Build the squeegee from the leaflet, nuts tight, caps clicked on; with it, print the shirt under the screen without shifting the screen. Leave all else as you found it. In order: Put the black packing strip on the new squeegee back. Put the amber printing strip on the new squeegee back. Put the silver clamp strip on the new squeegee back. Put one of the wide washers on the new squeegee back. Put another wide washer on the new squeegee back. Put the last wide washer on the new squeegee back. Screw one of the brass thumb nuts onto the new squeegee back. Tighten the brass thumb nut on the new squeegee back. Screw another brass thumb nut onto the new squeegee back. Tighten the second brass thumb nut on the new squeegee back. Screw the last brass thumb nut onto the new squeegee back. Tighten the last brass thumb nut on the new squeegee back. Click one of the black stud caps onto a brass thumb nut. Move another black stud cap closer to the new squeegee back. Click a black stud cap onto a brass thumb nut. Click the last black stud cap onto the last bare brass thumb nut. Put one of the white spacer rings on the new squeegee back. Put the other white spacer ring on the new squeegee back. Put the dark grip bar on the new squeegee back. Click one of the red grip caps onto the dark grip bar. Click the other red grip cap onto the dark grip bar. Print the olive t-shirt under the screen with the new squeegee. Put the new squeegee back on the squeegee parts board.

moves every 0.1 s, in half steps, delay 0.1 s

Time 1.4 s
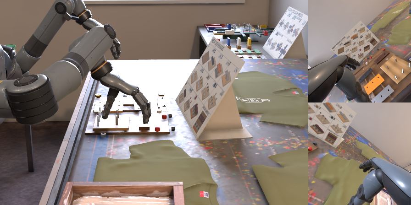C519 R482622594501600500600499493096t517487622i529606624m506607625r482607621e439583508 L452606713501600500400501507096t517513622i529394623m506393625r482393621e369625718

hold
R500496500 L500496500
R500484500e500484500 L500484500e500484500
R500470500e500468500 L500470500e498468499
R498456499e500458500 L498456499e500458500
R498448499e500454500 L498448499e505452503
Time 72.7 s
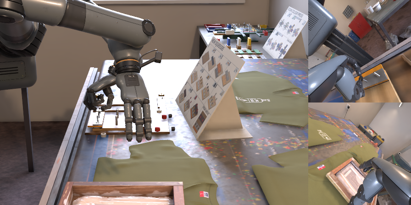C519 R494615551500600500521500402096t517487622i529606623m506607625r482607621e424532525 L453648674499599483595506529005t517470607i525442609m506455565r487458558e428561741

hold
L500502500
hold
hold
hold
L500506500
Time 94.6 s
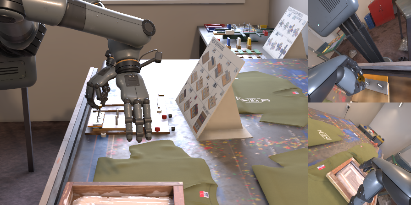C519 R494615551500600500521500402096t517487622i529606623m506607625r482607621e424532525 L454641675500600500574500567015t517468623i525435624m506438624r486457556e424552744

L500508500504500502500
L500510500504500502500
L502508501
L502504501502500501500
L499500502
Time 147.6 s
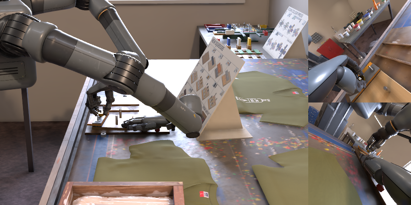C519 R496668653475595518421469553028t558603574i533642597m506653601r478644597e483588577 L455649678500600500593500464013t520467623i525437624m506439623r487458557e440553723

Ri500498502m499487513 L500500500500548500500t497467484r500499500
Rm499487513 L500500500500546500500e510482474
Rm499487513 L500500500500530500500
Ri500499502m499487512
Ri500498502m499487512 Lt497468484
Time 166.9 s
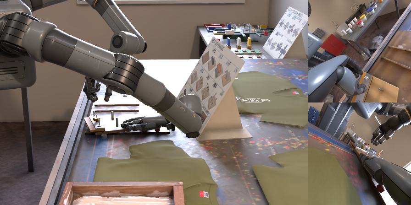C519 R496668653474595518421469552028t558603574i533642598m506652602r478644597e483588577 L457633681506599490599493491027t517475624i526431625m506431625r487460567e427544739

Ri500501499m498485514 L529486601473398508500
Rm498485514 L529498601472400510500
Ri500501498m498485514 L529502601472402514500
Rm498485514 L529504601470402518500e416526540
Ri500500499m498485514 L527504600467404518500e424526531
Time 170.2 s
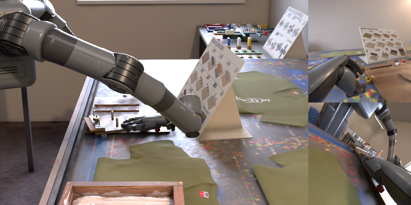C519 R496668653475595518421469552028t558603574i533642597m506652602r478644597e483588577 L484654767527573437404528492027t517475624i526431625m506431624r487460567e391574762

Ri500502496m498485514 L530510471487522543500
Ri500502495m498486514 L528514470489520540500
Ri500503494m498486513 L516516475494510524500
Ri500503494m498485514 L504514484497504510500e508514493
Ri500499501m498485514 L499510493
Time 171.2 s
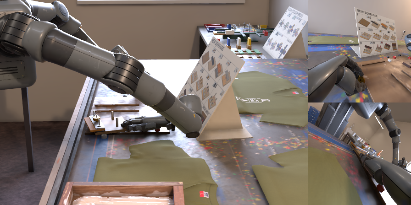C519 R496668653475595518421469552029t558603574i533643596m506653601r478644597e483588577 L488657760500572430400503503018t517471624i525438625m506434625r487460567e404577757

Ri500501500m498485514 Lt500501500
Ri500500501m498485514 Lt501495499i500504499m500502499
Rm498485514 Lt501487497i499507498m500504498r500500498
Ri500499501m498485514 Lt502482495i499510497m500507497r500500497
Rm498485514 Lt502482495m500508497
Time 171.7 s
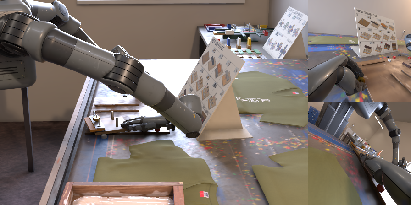C519 R496668653475595518421469552029t558603574i533643596m506653601r478644597e483588577 L488657760500572430400503503016t516469624i525440625m506435625r487460565e404577757

Rm498485514 Li499510497r500500497
Rm498485514 Lt502484495m500508497r500500497
Rm498485514
Rm498485514 Lr500500497
Rm498485514
Rm498485514 L500506500
Rm498485514 L500504500i499511496r500499498
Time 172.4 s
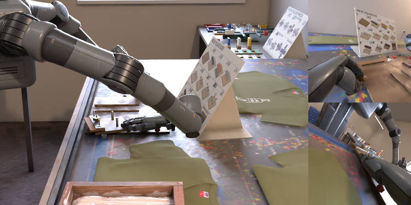C519 R496668653475595518421469552029t558603574i533643596m506653601r478644597e483588577 L488657760500571430400503503015t517469624i525439625m506435625r487460560e404577757

Rm498485514 L497496494503502499500
Rm498485514 L496482482505506496500
Rm498485514 L490468460507514488500t502486496i499509497m500507498r500499498
Ri500499501m498485514 L484460434513522480500t501488497i499507498m500505498
Rm498485514 L478460412519530474500t501492498m500503499r500499499
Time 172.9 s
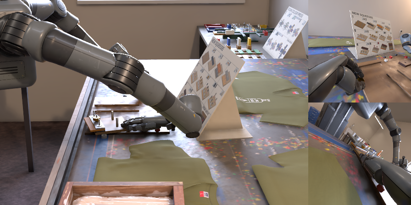C519 R496668653475595518421469552029t558603574i533643596m506653601r478644597e483588577 L486652754499575433401508511006t517465623i524445624m506438624r487458557e398568760

Rm498485514 L475458401520536472500t501490497i500504499m500504499r500499500
Ri500499501m498485514 L474462399520540472500t502488496m500505498r500499500
Rm498485514 L475466397519542474500i500505498
Rm498485514 L474472394521542475500t502486496i500506498m500507498
Ri500499501m498485514 L472480393520544477500e491476500
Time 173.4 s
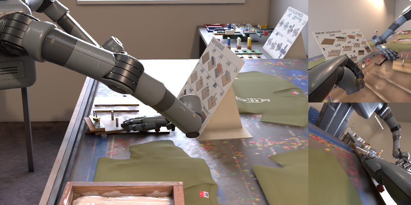C519 R496668653475595518421469552029t558603574i533643596m506653601r478644597e483588577 L478642728500586449416527547006t516465623i524445624m506439623r486457556e388559763

Rm498485514 L472486393521546479500e509476496
Rm498485514 L473490391522548480500t502486495i499506498
Rm498485514 L473490391521548482500
Ri500499501m498485514 L472490393520548484500
Rm498485514 L472492393521548487500
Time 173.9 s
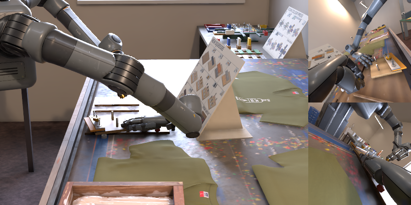C519 R496668653475595518421469552029t558603574i533643596m506653601r478644597e483589577 L470639699500595468449527582004t516464623i524448623m506438624r486457556e393553761

Rm498485514 L474496399519546490500
Rm498485514 L477500405518542492500
Rm498485514 L477504410517540494500
Rm498485514 L478508412516540495500
Rm498485514 L478508412518542496500
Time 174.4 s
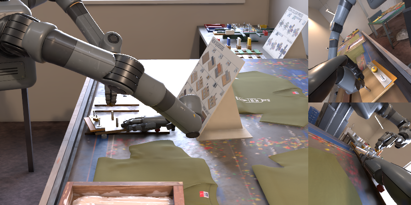C519 R496668653475595518421469552029t558603574i533643596m506653601r478644597e483589577 L461639674500599486489514598004t516464623i524448623m506438624r486457556e411548753

Rm498485514 L482508417517538498500
Rm498485514 L483508427514532499500
Rm498485514 L486506447510526499500t502488496i500503499m500506498
Rm498485514 L493502471505516498500t502490497
Rm498485514 L498500487i500502499m500505498
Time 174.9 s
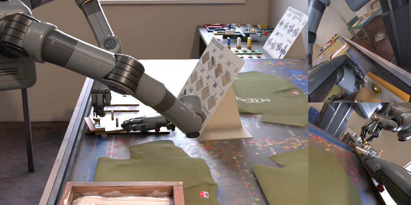C519 R496668653475595518421469552029t558603574i533643596m506653601r478644597e483589577 L456641656500600500519500598005t516464623i524448623m506438625r486457556e427543738

Ri500499502m498485514 Lt501491497
Rm498485514
Rm498485514
Ri500499500m498485514
Rm498485514
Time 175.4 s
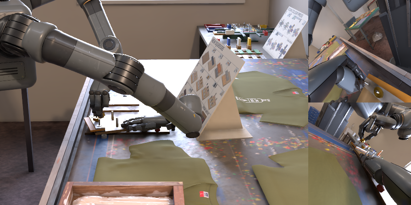C519 R496668653475595518421469552029t558603574i533643597m506653601r478644597e483589577 L456641655500600500520500598005t517464623i524448623m506438624r486457556e427542738

Rm498485514
Ri500499502m498485514
Ri500498503m498485514
Ri500498502m498485514
Ri500499501m498485514
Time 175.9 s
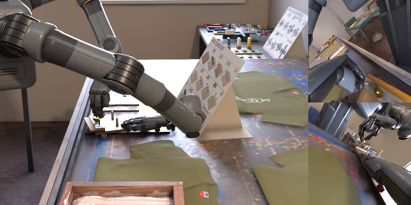C519 R496668653475595518421469552028t558603574i533642597m506653601r478644597e483589577 L456641655500600500520500598005t517464623i524448623m506438624r486457556e427542738

Rm498485514 Lt501492497i500501500m500504498r500500501
Rm498485513 Lt501500499i501494501m500500499r500502504
Rm498485514 Lt500508500i501486501m500495500r500503507
Rm498485513 Lt500511501i501484501m500494500r500501506
Rm498485514 Lt500510501m500494501r500500506
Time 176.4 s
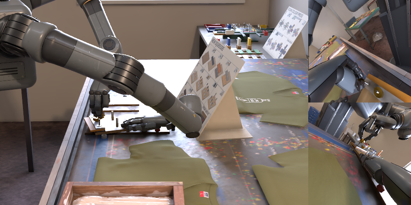C519 R496668653475595518421469552028t558603574i533643596m506653601r478644597e483589577 L456641655500600500520500598018t517470623i525436624m506434624r487460563e427542738

Rm498485514 Lr500500504
Rm498485514 Lt500502500m500499500
Rm498485514
Rm498485514
Rm498485514 L502498501
Rm498485514 L502490501
Rm498485514 L502480501
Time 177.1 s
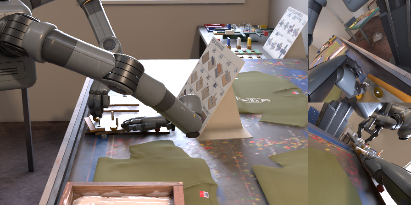C519 R496668653475595518421469552029t558603574i533643596m506653601r478644597e483589577 L456641655500600500520500598027t517475624i526431624m506431624r487460567e427542738

Rm498485514 L502474501
Rm498485514 L502472501
Rm498485514 L503478499
Rm498485514 L503486499
Rm498485514 L502494501
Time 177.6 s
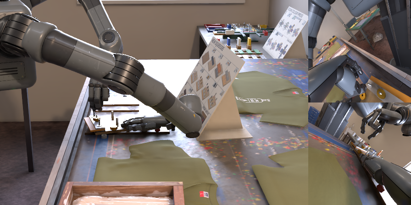C519 R496668653475595518421469552029t558603574i533643596m506653601r478644597e483589577 L456634655501600500520500598027t517475624i526431624m506431624r487460567e425538739

Rm498485514
Rm498485514 L502500501
Rm498485514
Rm498486514
Rm498486514
Rm498485514
Rm498486513
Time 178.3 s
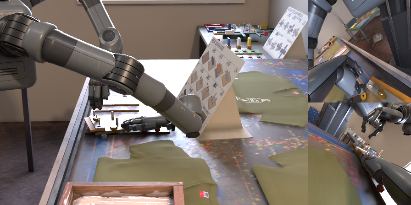C519 R496668653475595518421469552029t558603574i533643596m506653602r478644597e483589577 L456634655500600500520500598027t517475624i526431624m506431624r487460567e425538739

Rm498486513
Rm498486513
Rm498486513
Rm498486513 L505500498
Rm498486513 L512500495502502501500
Rm498486513 L528502486502506501500
Rm498486513 L555508471500510500500
Rm498486513 L570526461499512502500
Rm498486513 L571548459500512500500
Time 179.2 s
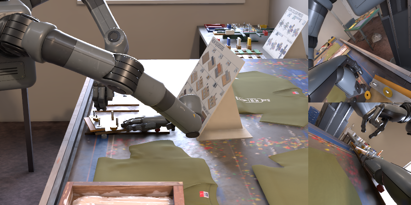C519 R496668653475595518421469552028t558603574i533643597m506653602r478644597e483589577 L464635650500600500525500597027t517475624i526431624m506431624r487460567e433542731

Rm498486513 L561562465498510499500
Rm498486513 L546566475498508499500
Rm498486513 L529554484
Rm498486513 L516532493501502498500
Rm498486513 L508514498501502498500
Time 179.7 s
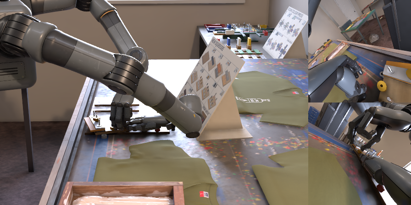C519 R496668653475595518421469552029t558603574i533643596m506653601r478644597e483589577 L476649643499600500532500595027t517475624i526431624m506431624r487460567e441556721

Rt499501500m498486513
Rm498486513
Rm498486513
Rt501500499m498486513
Rt502500499m498486513
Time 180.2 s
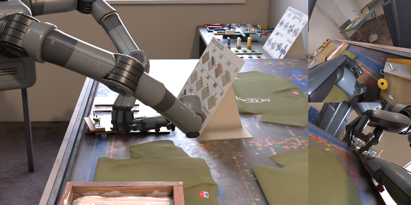C519 R496668653475595518421469552028t557604574i533643596m506653601r478644597e483589577 L476650642500600500533500594026t517474623i526431624m506431624r487460567e442556720

Rm498486513 Lt499502500
Rm498486514
Rt503499500m498486514
Rm498485514 Lt499503501
Rm498486513
Rt504498500i499498501m498486513 L501506503t499504501
Rm498485513 L495512504
Rt503499500m498485514 L490522506t499505501
Ri500499501m498485514 L486530508
Rt503499500i500501500m498485514 L489534508
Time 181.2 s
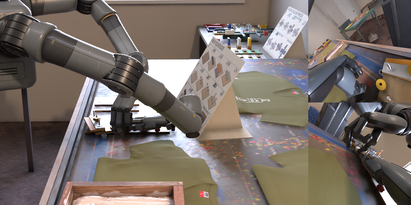C519 R496668653475595518421469552028t559603574i533642596m506653601r478644597e483589577 L474653643500600500533500594027t517475624i526431624m506431624r487460567e441558721

Rt499500500m498485514 L494528503t500500499
Ri500499501m498485514 L497520501t501498499
Rt498501500m498485514 L500514500
Ri500499501m498485514 Lt500494500i500504500m500505500
Rm498485514 Lt500495500
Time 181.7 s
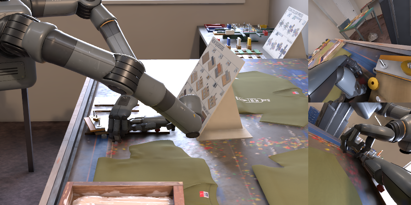C519 R496668653475595518421469552028t559603574i533642596m506653601r478644597e483589577 L473658644500600500533500594028t517476623i526431624m506432624r487460567e441561721

Rm498486514 Li500505500m500505500
Ri500499502m498486514 L501506498t500494500i500505500m500505500
Rm498485514 Li500505500m500505500
Rm498485514 Lt500493499i500505500m500505500
Ri500499501m498486513 Lt500491499i500505500m500505500
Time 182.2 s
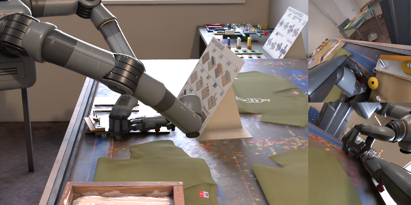C519 R496668653475595518421469552028t559603574i533643597m506653602r478644597e483589577 L473658644500600501533499595018t517474625i525439625m506440625r487460567e441560721

Ri499500500m498486513 Lt500491499i500505500m500505500
Rm498486513 Lt500491499i500505500m500505500
Rm498486513 Lt500490499i500505500m500505500
Rm498486513 Lt500489499i500505500
Rm498486513 Lt500488499
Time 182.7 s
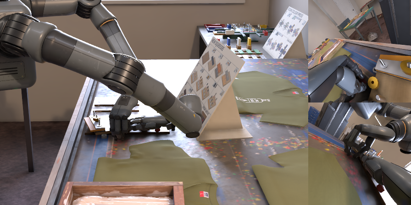C519 R496668653475595518421469552028t558603574i533643596m506653602r478644597e483589577 L473658644500600501533499595009t517473625i524446625m506447625r487460567e441560721

Rm498486513 Lt500487498
Rm498486513 Lt500487498
Rm498486513 Lt501485496i500503499m500503499r500500499
Rm498486513 Lt502481494i500506497m500506497r500500497
Rm498486513 Lt502478492i499508497m500507496
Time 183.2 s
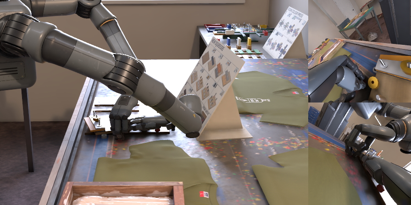C519 R496668653475595518421469552028t558603574i533643596m506653602r478644597e483589577 L473658644500600501533499594000t517464624i524450624m506450624r487460566e442560721

Rm498486513 Lt502485495i500504498m500503498
Rm498486513 Lt501497498i500495500m500493500r500500501
Rm498486513 Lt501510500i501486501m500483502r500500503
Rm498486513 Lt500515500i501484501m500485501
Rm498486513 Lt500517501i501486501m500486502
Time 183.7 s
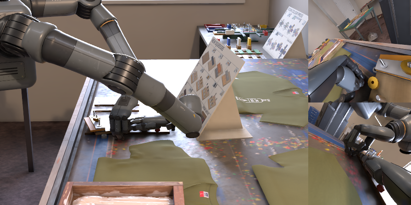C519 R496668653475595518421469552028t558603574i533643596m506653601r478644597e483589577 L473659644500600500533500594003t517463622i524444624m506442624r487460566e442561721

Rm498486513 Lt500515501i501486501
Ri500499500m498486513 Lt500511501i501488501
Rm498486513 Li501490500m500496500
Rm498486513 Li501492500
Rm498486513 Lt500503500m500497500
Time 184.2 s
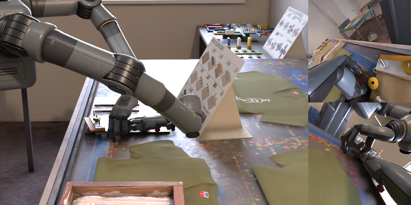C519 R496668653475595518421469552028t558603574i533642596m506653601r478644597e483589577 L473658644500600500533500594032t517479623i526428624m506432624r487460567e442561721

Rm498486513 Lt500495500i500501500m500502500
Rm498486513 Lt501487498i499507499m500506498r500500497
Rm498486513 Lt501481497i499510499m500508498
Ri500501500m498486513 Lt501482496m500506498r500500497
Rm498486513 Li500505499r500500497
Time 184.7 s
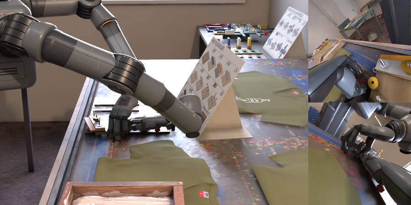C519 R496668653475595518421469552028t558603574i533643596m506653601r478644597e483589577 L473659644500600501533499594016t517468622i525433623m506437623r487460564e442561721

Ri500499501m498486513 L500502500t499511502i500498501m500494502r500500503
Ri500499501m498486513 L501500503i500497502
Rm498486513 L504492502t499512503i500496502
Rm498486513 L505480498i500496501
Rm498486513 L511468497i500499500
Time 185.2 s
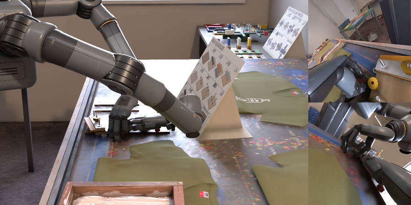C519 R496668653475595518421469552028t558603574i533643596m506653601r478644597e483589577 L473657644500600500533500594026t517474623i526431625m506432624r487460567e441560721

Ri500499501m498486513 L516464495
Rm498486513 L516472495i500501500
Rm498486513 L513484498
Ri500499501m498486513 L510494499
Rm498486513 Lt498502500
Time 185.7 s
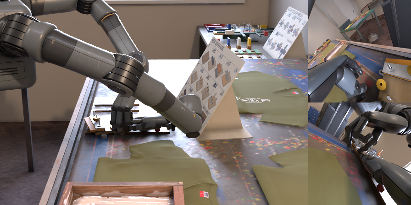C519 R496668653475595518421469552028t558603574i533643596m506653601r478644597e483589577 L476651643500600500533500594026t519474623i526431625m506432624r487460567e442556721

Rm498486513
Rt499500500i500499502m498486513 Lt497502500
Rm497486513 Lt496503500
Ri500499501m497486513
Ri500501500m497486513 Lt495502500
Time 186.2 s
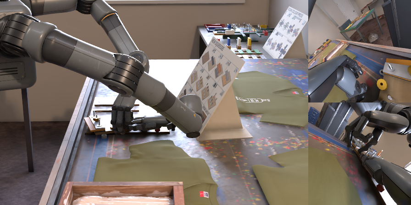C519 R496668653474595517421469552028t557603574i533643596m506653601r478644597e483589577 L476651642500600500533500594027t518475623i526431625m506432624r487460567e442556721

Rt499500500m497486513
Rt498501500i500499501m497486513
Rt500500501i500499501m497486513 Lt495502500
Rm497486514
Rm497486514 L504502500t494501500
Rm497486514 L501508503
Rt501500499m497486513 L495518504
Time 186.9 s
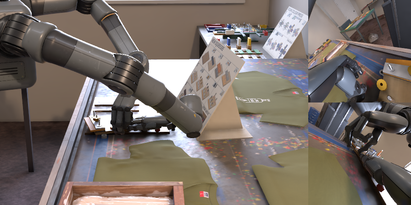C519 R496668653474595517421469552029t558603575i533643596m506654601r478644597e483589577 L475651642500600500533500594027t516475623i526431625m506432624r487460567e441556721

Rt501500499m497487513 L489530508
Rt501500499m497487513 L487534507t497503501
Rm497486513 L494530503t500502501
Rm497487513 L497522501t503500500
Rm497487513 L499514502t504499500
